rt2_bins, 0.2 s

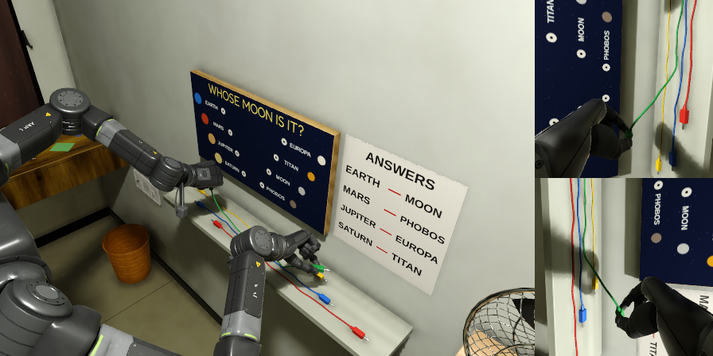R 601 -272 931, 41 -59 -70, 84 54 4, 1, tips 15 36 124, 16 59 125, 7 45 63, -10 42 57, -22 42 51. L 598 149 959, 41 57 -71, -86 51 -8, 1, tips 13 -35 125, 16 -58 126, 7 -45 63, -10 -41 57, -22 -40 52. Base. Camera 17 -720 1695, 57 60 -57, 73 -68 0

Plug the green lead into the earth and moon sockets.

0 123 156 144 128 130 156 255 128 128 128 128 128 128 128 128 128 128 128 128 128 128 128 124 132 152 127 127 100 255 128 128 128 128 128 128 128 128 128 128 127 127 128 127 127 128 128 128
